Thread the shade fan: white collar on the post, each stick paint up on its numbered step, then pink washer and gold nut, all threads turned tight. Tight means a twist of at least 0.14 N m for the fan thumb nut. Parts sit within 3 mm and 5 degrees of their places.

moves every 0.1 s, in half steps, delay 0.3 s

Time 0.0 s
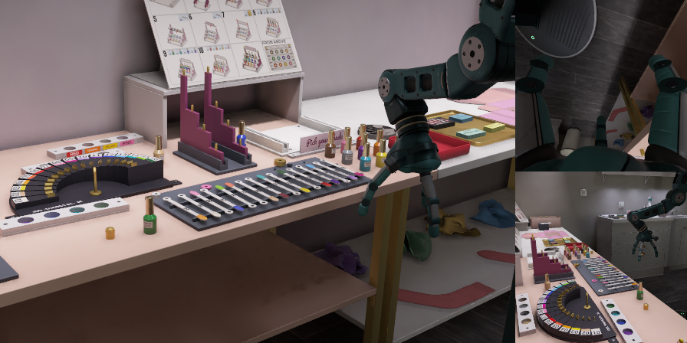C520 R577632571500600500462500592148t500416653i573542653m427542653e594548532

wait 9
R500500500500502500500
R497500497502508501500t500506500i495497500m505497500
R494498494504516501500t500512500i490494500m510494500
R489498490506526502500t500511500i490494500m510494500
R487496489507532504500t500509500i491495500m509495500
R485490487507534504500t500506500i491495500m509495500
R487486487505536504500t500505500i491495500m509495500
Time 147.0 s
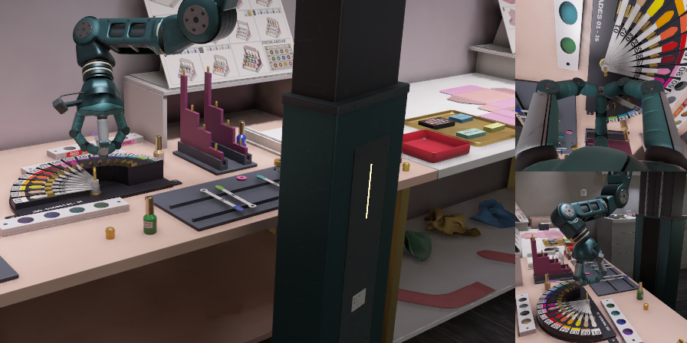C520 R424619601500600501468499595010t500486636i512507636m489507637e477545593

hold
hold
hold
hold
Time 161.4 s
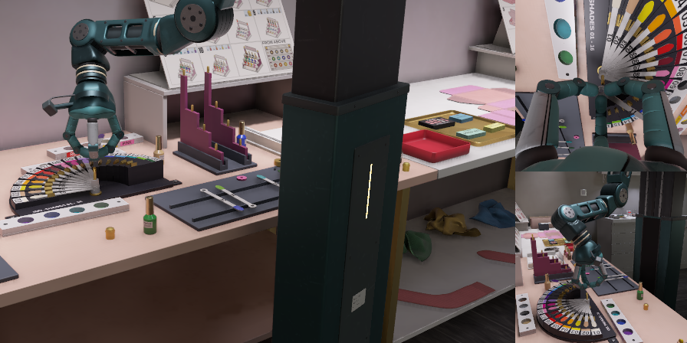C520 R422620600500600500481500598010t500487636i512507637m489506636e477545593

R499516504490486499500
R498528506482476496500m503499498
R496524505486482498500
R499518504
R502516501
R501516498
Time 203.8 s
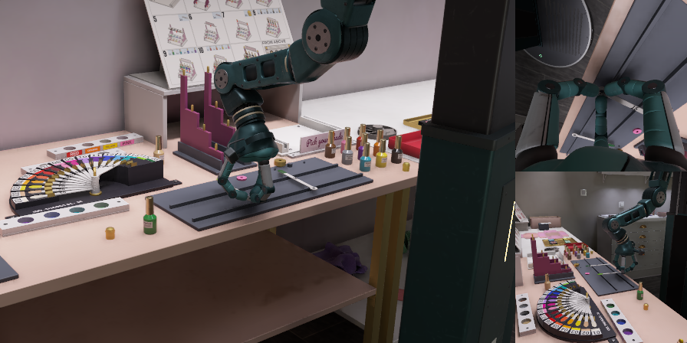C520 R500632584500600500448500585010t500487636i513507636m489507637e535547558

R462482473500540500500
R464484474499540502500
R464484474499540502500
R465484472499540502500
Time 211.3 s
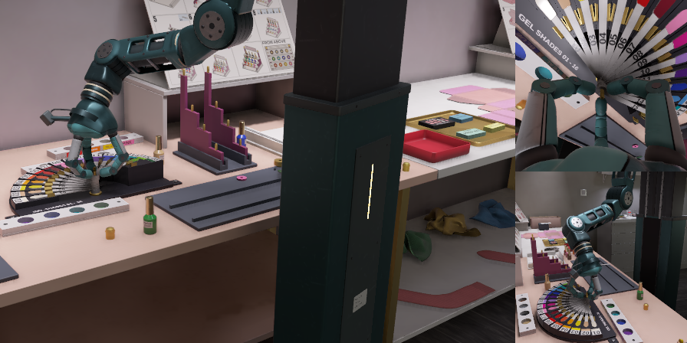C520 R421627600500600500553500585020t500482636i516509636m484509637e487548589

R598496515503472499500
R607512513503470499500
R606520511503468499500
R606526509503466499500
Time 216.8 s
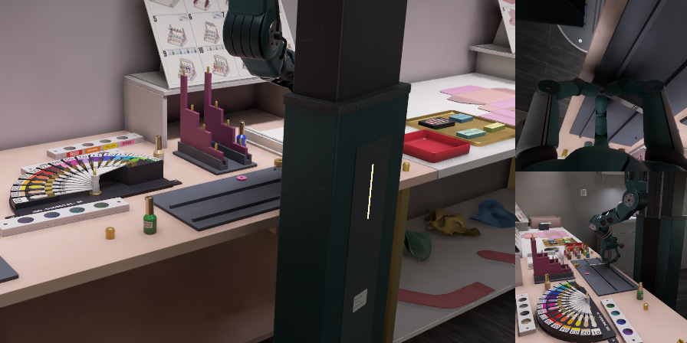C520 R534635613500600500447500584010t500487636i512507637m488507637e499549573

R393498480506536502500
R389498479503538503500
R389498479503538505500
R388492481503538505500
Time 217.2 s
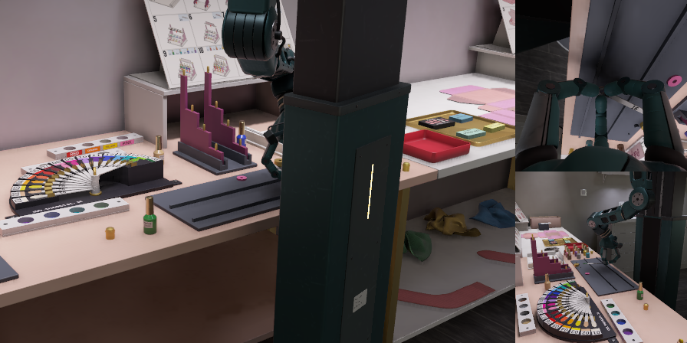C520 R520633611500600502461498592010t500487636i512507637m488507637e499549567

R388488483501538504500
R387484487499538504500
R388482489498538506500
R388478489498538506500
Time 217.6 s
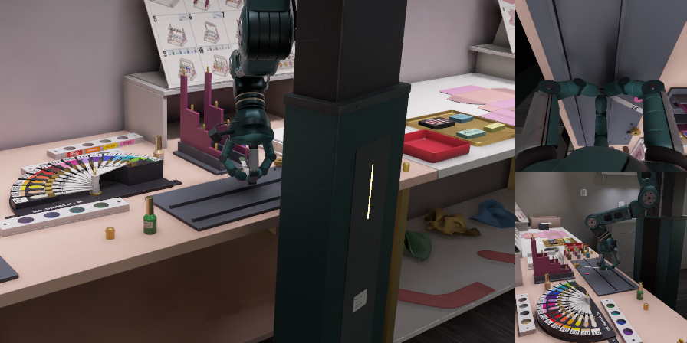C520 R498632607501600505487495599010t500487636i512507637m488507637e506548562

R388478489497538503500
R388478489497538503500
R386478489497538503500
R385478490497540503500
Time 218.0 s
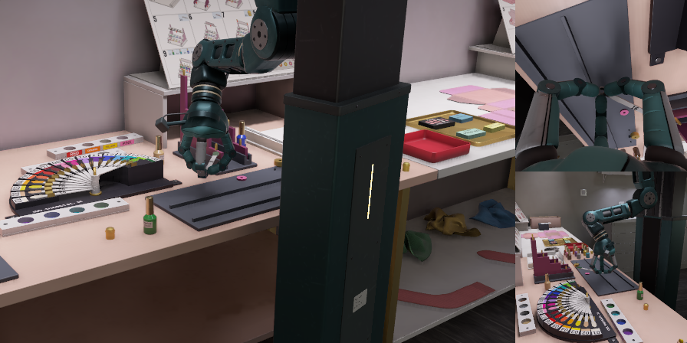C520 R472627604501600504517496598010t500487636i512507637m488507637e512549570

R385480490499540504500m506497496
R385480490499538504500
R389482492497536503500
R400488497497534503500
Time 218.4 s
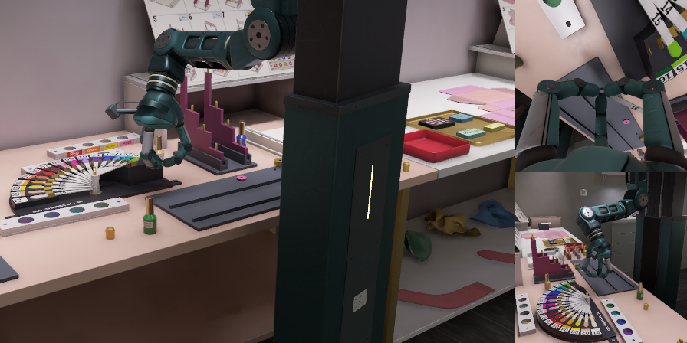C520 R452623602502600503539497592010t500487636i512507637m488507637e508550577

R418494499497530503500
R443500501499520504500
R468502502499512502500
R487502502
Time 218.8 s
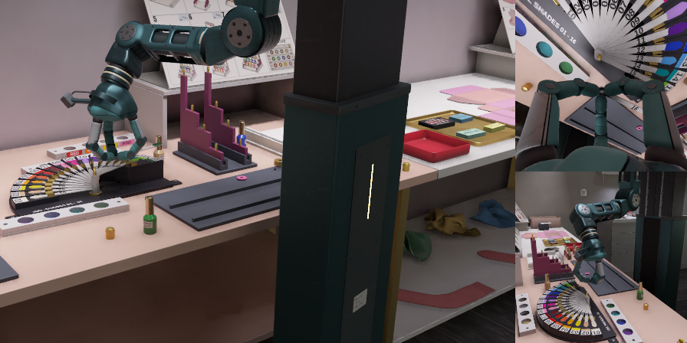C520 R428620600501600501564499577010t500487636i512507637m489507637e495550585

hold
hold
hold
hold
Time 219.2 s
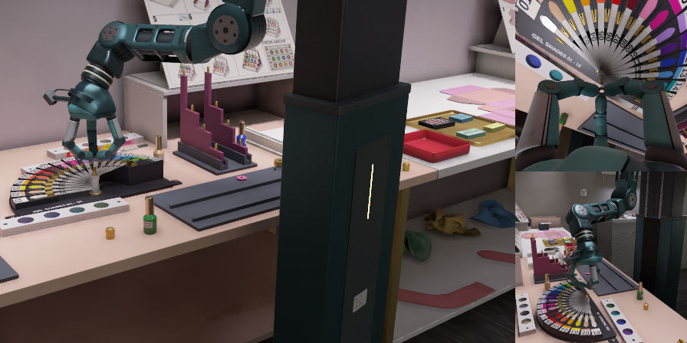C520 R421620600501600500570499572010t500487636i512507637m489507637e492549586

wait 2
R499514502499498502500
R499526502499496502500t500501500m506497496
R499526502500496500500
R497520501m506497496
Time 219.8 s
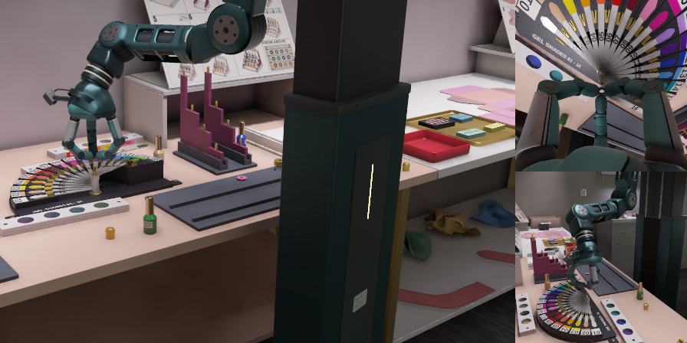C520 R421620600500600500569500572010t500487636i512507637m489507637e492549586

R497516501m506497495
R500514500m506497495
R500514500m506498496
R500514500m505498497
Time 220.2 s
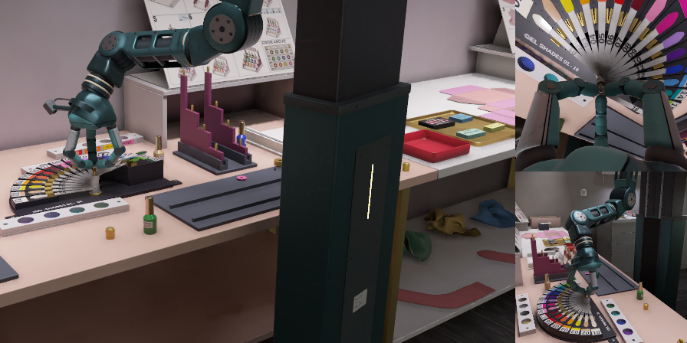C520 R421626601500600500568500573010t500487636i512507637m489507637e491549587

R500512500i494497496m505498498
Ri496498497m504499498
R498504499t500501500i499499499m501500500
Rt500499500i501500500m499500500
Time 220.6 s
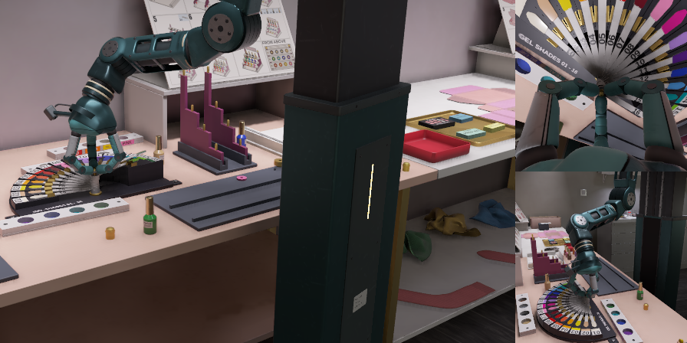C520 R421629600500600500568500573010t500487636i512507637m489506635e490549587

Rt500498500i501501500m499501500
Rt500497500i502501500m498501500
Rt500497500i503502500m498501500
Rt500496500m497502500
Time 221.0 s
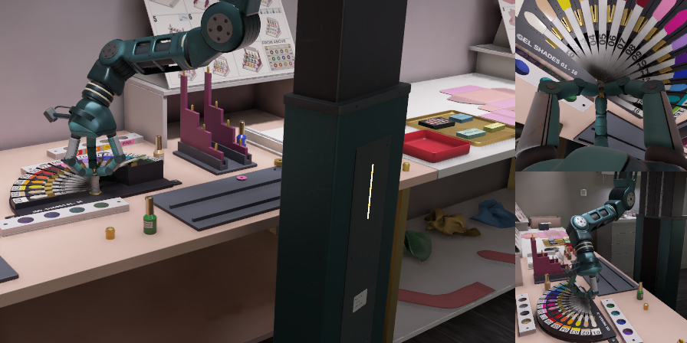C520 R421629600500600500568500573011t500487636i513507637m488507636e489549587

Rm497502500
hold
hold
hold
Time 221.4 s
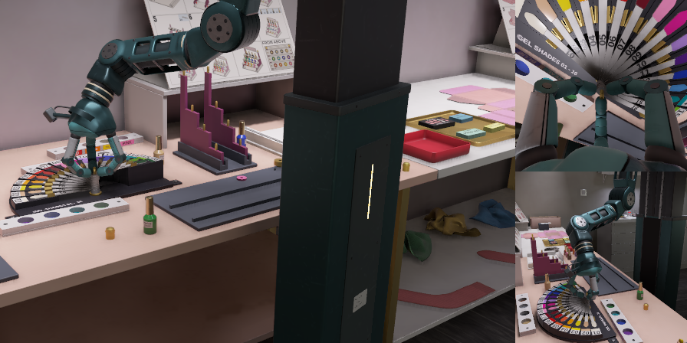C520 R421629600500600500568500573018t500482637i516509637m486508636e489549587

hold
R502482501
R506464502
R527456507
R553458513500502500500t500498500i502501500m498501501
R579478517t500496500i504502500m496502501
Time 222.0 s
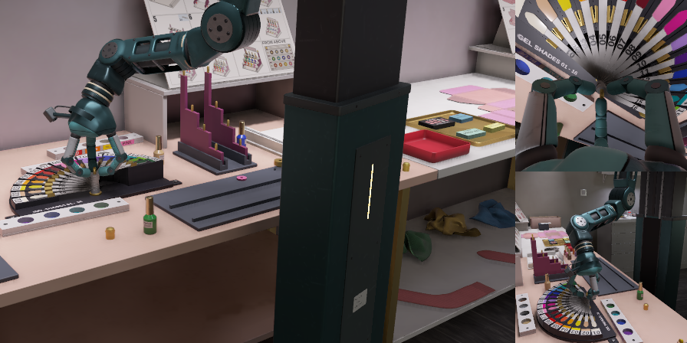C520 R421627601500600500568500573020t500482637i516509637m484509636e491549587

R594502522500502500500
R600520524500502500500
R597526525501504498500
R595530524
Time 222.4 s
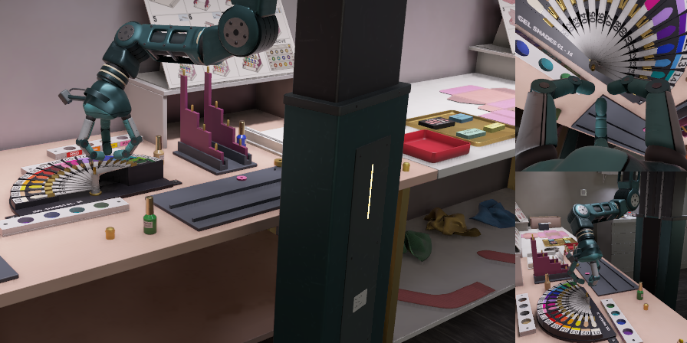C520 R433620603499600500569500573025t500479637i518510637m482510637e503550581

R593532524501502498500
R596534522501502498500
R595534524501502498500
R584530521501502498500
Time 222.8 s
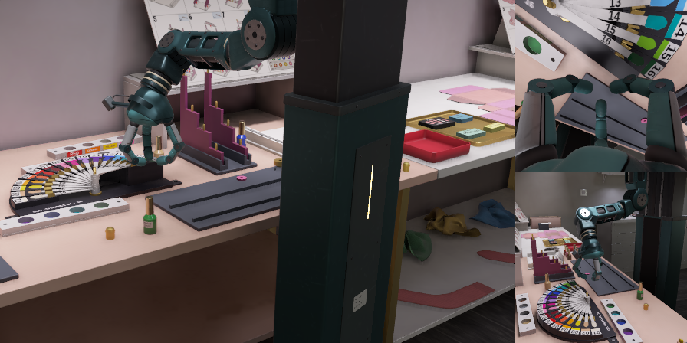C520 R451625608499600500570501571028t500478636i520511637m481511637e509549575

R570526516
R549518512
R529510509
R511504506501502498500
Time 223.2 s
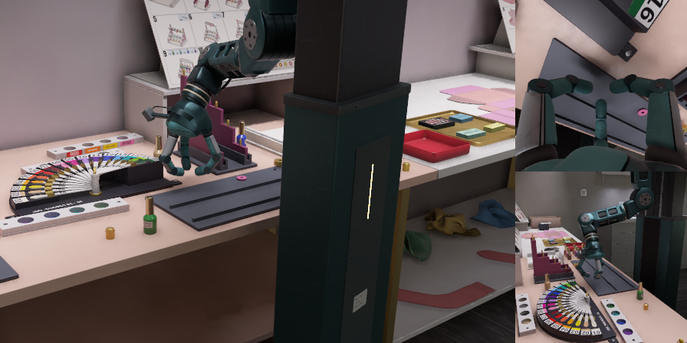C520 R470631612499600500571501570028t500478636i520511637m481511637e508549569

hold
hold
hold
hold
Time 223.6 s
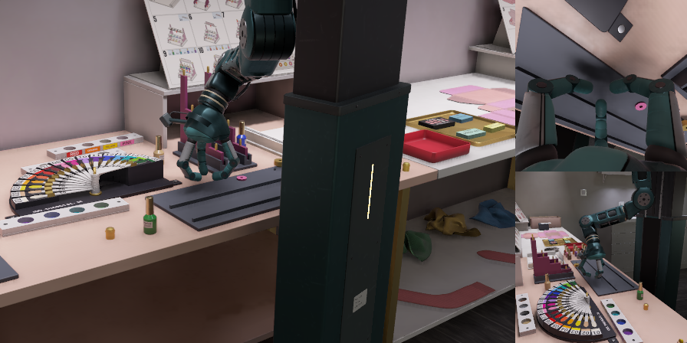C520 R477634614499600500572501570028t500478636i520511637m481511637e506549569

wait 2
R516500509500504500500
R534498524500508500500
R556498541500516500500
R569498554501522498500
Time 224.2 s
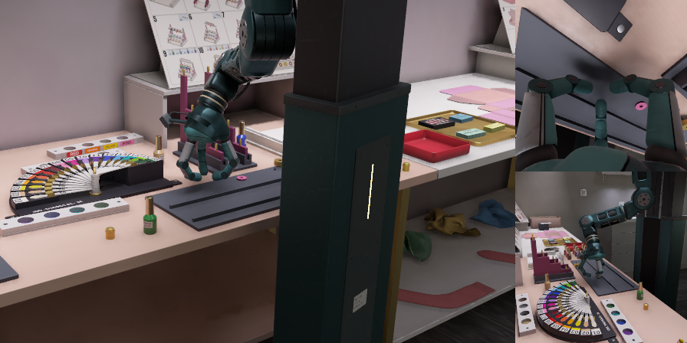C520 R477634614500600500572500569028t500478636i520511637m481511637e506549569

R568500557501522498500
R556502554501518498500
R536502539501512498500
R520500523
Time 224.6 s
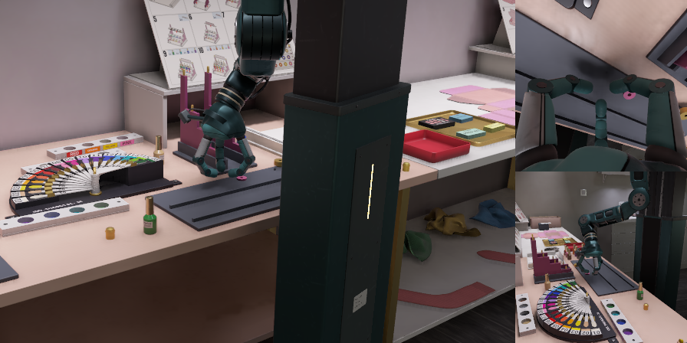C520 R489634623500600500580500560028t500478637i520511637m481511637e502550574

R506500508500502500500
R501500503
hold
hold
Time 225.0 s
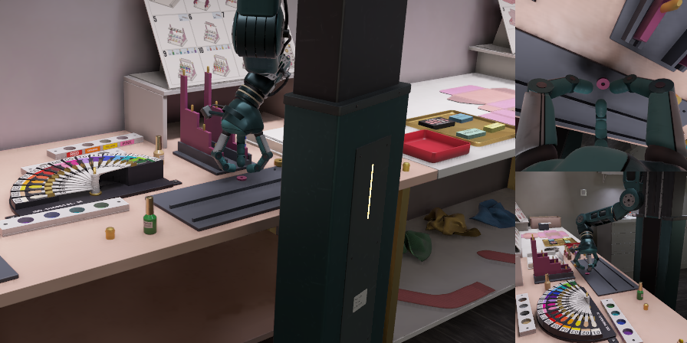C520 R496634630500600500584500554028t500478637i520511637m481511637e502550580

hold
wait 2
R498510499
R498520499499502497500
R500524500
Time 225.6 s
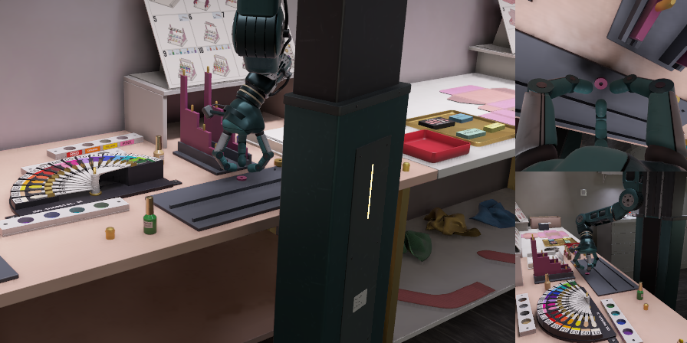C520 R496634630500600500584500554028t500478637i520511637m481511637e502550580

R499518502500500500500
R499512502
R500506500
hold
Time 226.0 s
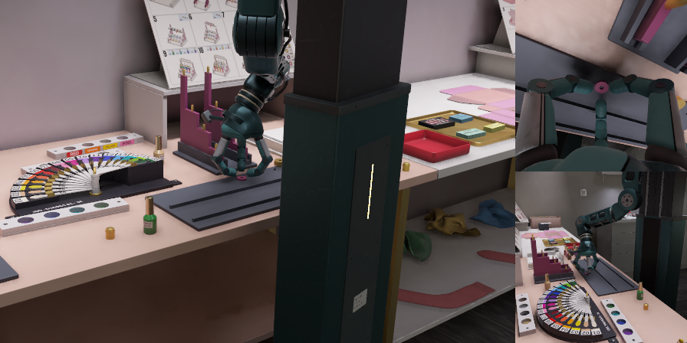C520 R496637630501600500585500553028t500478637i520511637m481511637e503550581

hold
R500500500t500504500i497498500m503498500
R500502500t500506500i495497500m505497500
hold
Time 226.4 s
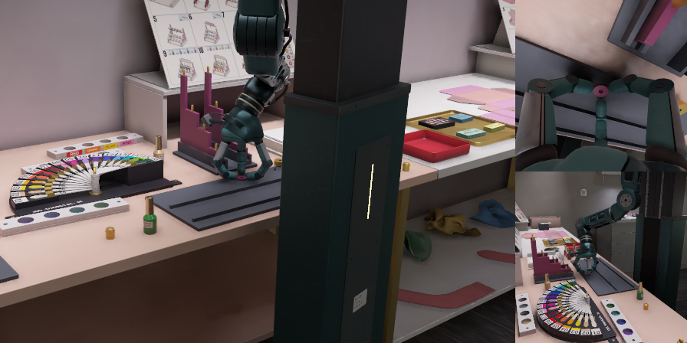C520 R496639630500600500585500553028t500478637i520511637m481511637e503550582

Rt500502500m502499500
Rt500501499i497498498m503498498
Rt500501500i498499500m502499500
Rt500500499i498499499m502499499
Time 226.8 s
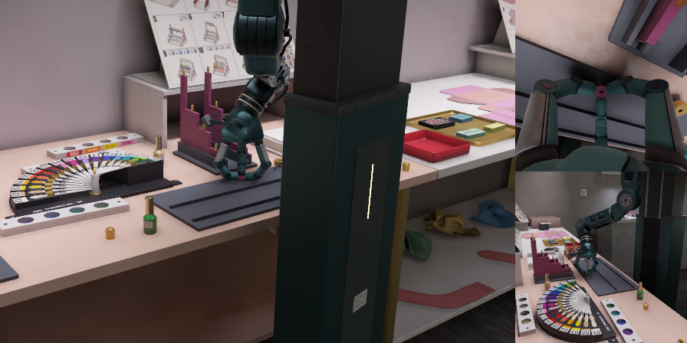C520 R496639630500600500585500553017t500483636i515508637m485509637e503550582

Rt500502498i496498497m505497497
hold
Rt500503499i496498498
hold
hold
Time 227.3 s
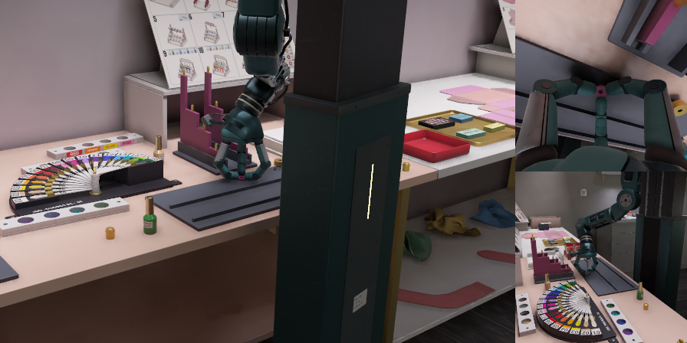C520 R496639630500600500585500553016t500483636i514508636m486508637e503550582

R500494500
R500488500
R496474499
R487464494500496500500i496497497
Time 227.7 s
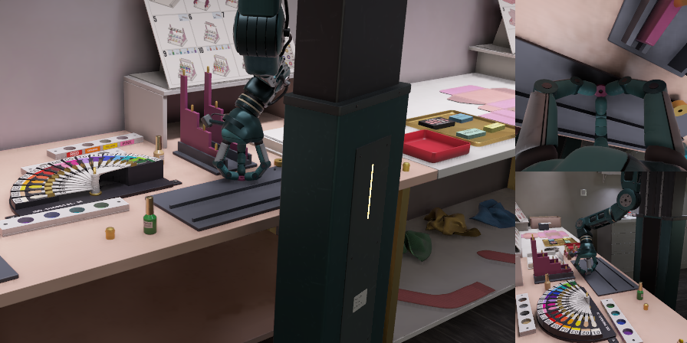C520 R496639630500600500585500553016t500483636i514508637m486508637e503550582

R460460481500486500500
R429466467500476500500t500503498
R408472460500470500500
R400476457500468500500
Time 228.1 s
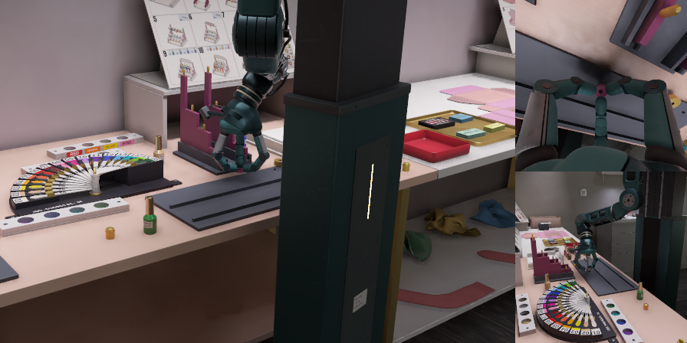C520 R492632629500600500582500557016t500483636i514508637m486508637e502550578

R395476460499466502500
R393478459499466502500
R393478461499466502500
R393480461499466502500
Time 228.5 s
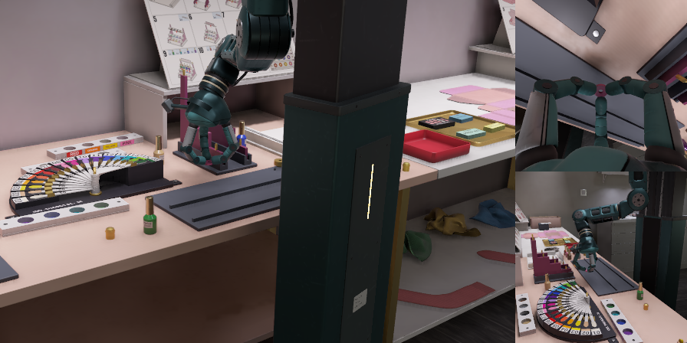C520 R475627621501600500570499572016t500483636i514508637m486508637e505550574

R393480461499466504500
R393482459499468504500
R391484459499468502500
R393486461497466501500
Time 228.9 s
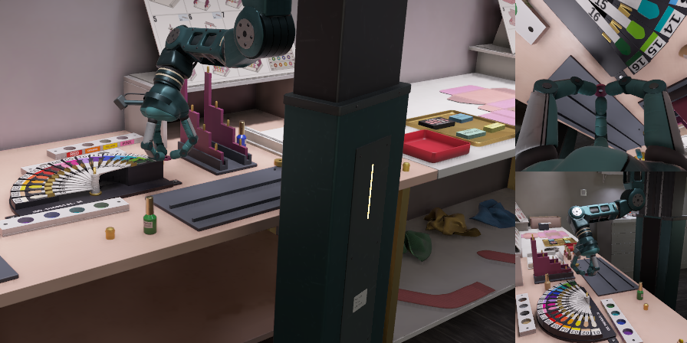C520 R453623613501600501550499587016t500483636i514508637m486508637e505550579

R404488467497470501500
R419490472497476501500
R443492480499482502500
R468496488499490502500
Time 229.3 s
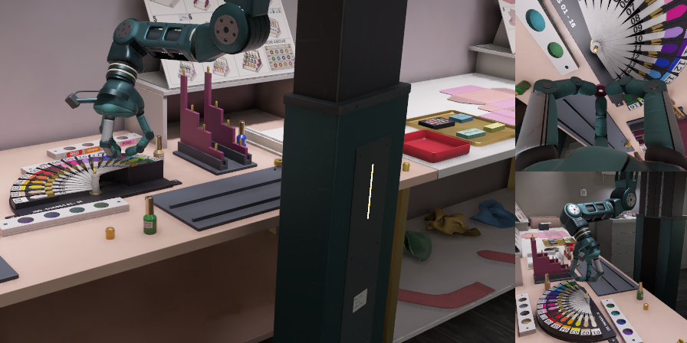C520 R429619604501600501526499597016t500483636i514508637m486508637e490549589

R489498494
hold
R500500500500498500500
hold
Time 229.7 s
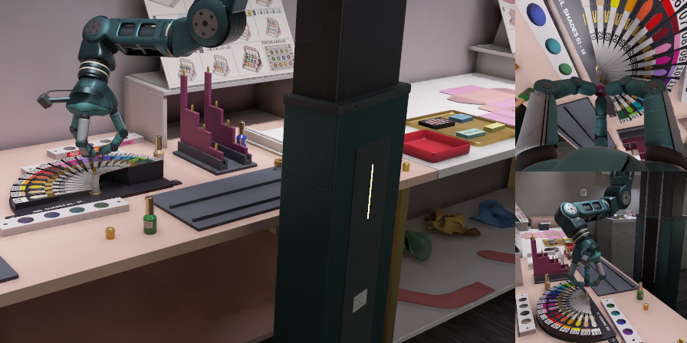C520 R421618601500600500518500598016t500483636i514508637m486508637e483547591

R499500502500500500500
hold
hold
hold
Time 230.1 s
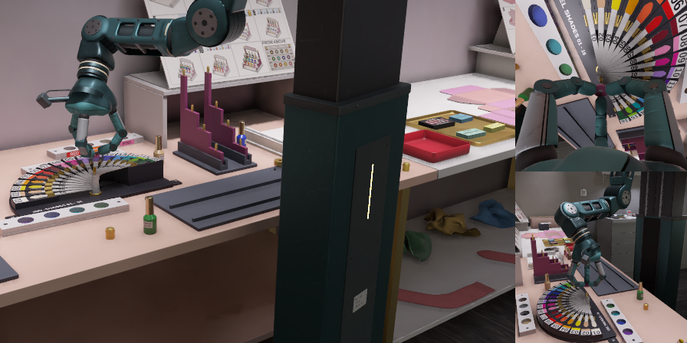C520 R421618601500600500517500599016t500483636i514508637m486508637e482547591

R502510501
R502520501
R500522500
R500522500
R499520502
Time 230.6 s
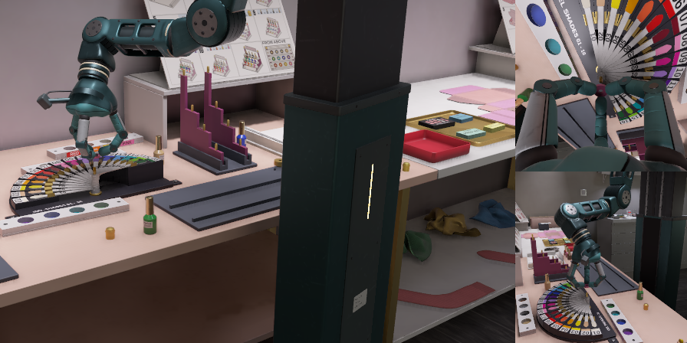C520 R421620601500600500517500599016t500483636i514508637m486508637e482547591

R499516502
R500514500
R500514500
R500516500
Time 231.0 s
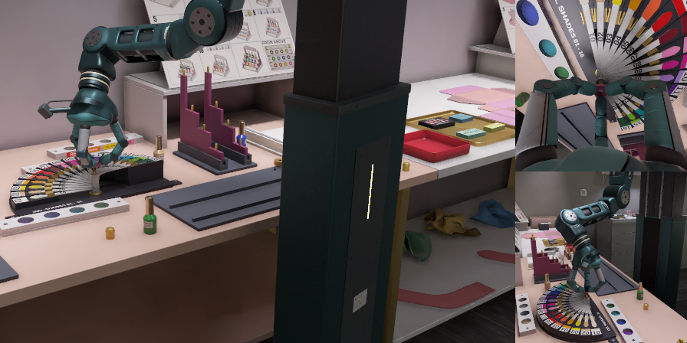C520 R421624601500600500517500599016t500483636i514508637m486508637e481547592

R500514500
R500508500t500502499i497497498m503497498
R502504501i498498498m502498498
R502502501t500501500i499499500m501499500
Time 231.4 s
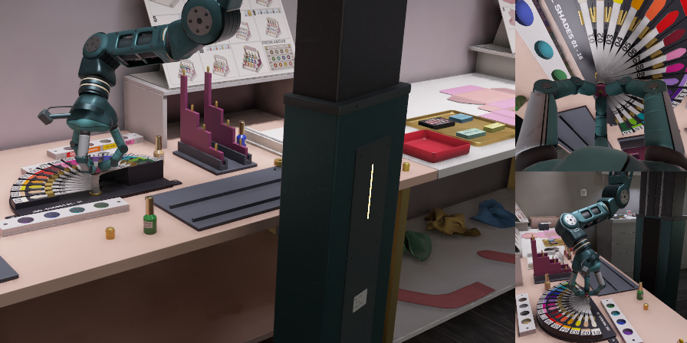C520 R421627601500600500517500598016t500483636i514508637m486508637e480546592

R500502500t500499500i501500500m499500500
R500502500i501501500m499501500
Rt500497500i502501500m497501500
Rt500496500i504503500m495503500
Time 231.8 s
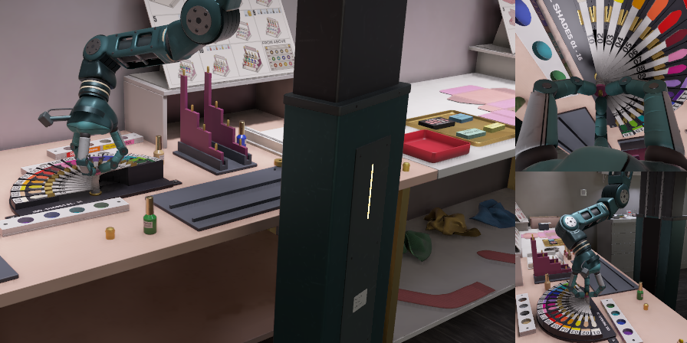C520 R421628601500600500517500598016t500483637i514508637m486508637e480546592

Rm496502500
hold
hold
hold
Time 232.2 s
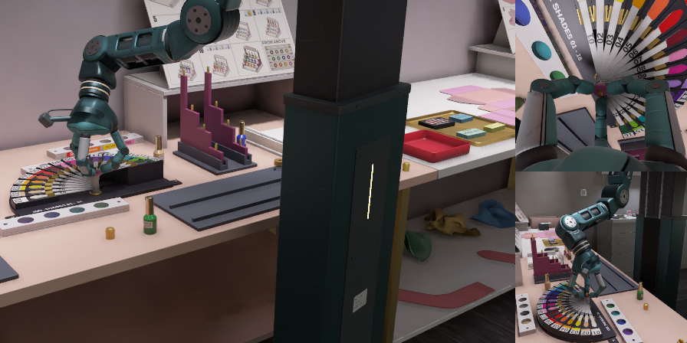C520 R421628601500600500517500598023t500480637i517510637m483510637e480546592

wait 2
R502480501
R506462502500498500500
R534456513502490501500
R565464527504482501500t500498500i502501500m498501500
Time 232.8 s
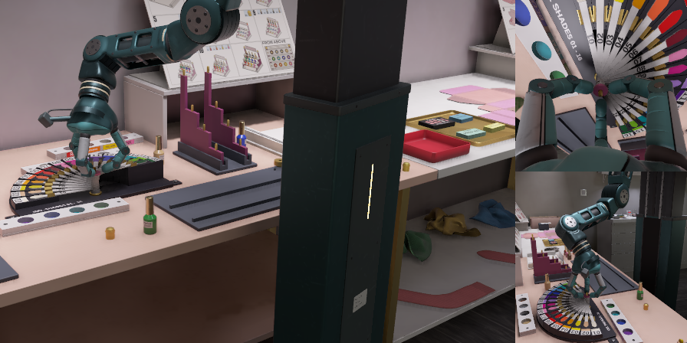C520 R421628601500600500517500598026t500479637i519511637m481511637e480546592

R591480538506476502500t500495500i504502500m496502500
R600498543506472502500
R602514543506472502500
R599522544508472501500
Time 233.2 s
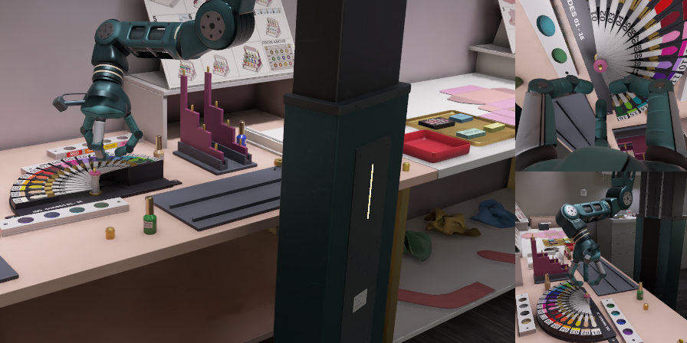C520 R432620606498600503506497600030t500477637i520512637m480512637e490549589

R599530544509472499500
R597536544507472498500
R597536544505474497500
R597534544505474497500
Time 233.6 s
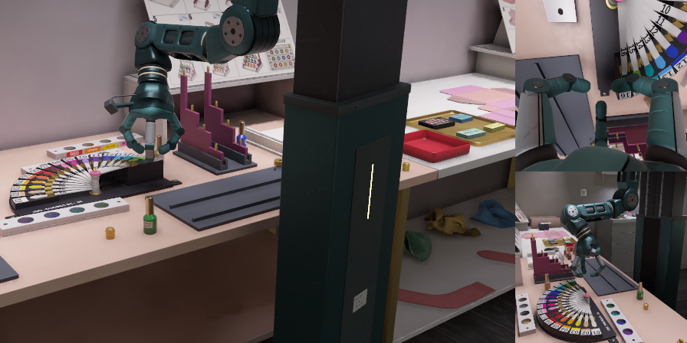C520 R453623615496600507486493599035t500474637i522513637m478513637e500550584

R599526546505472497500
R600520549503470497500
R599510551500470494500
R599504553498472493500
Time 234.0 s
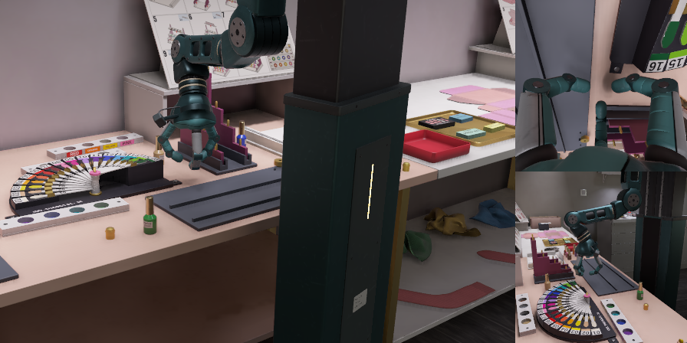C520 R471629623495600508470490595035t500474637i522513637m477513637e502550582

R597498557496472492500
R596496562496472492500
R592496567496470492500
R587498570494472492500
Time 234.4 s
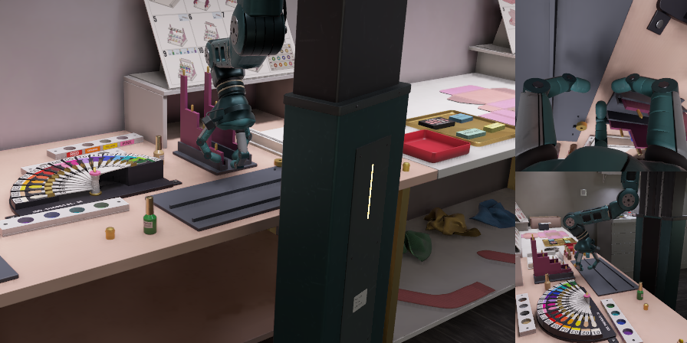C520 R494631635496600506449493586035t500474637i522513637m477513637e502550586

R575502568494474494500
R561504564496478494500
R544504548497484495500
R524502529499490496500
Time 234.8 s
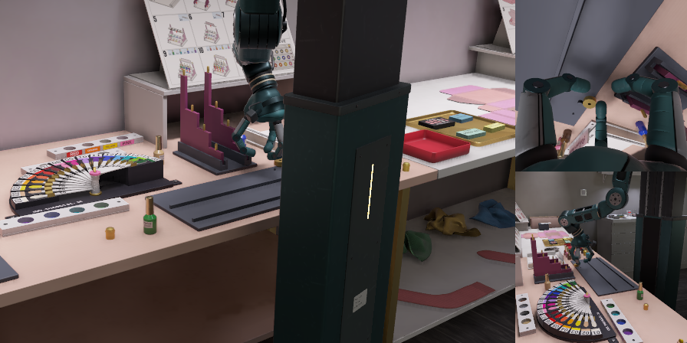C520 R510630646498600502435497576035t500474637i522513637m477513637e502549595

R510500514
hold
hold
hold
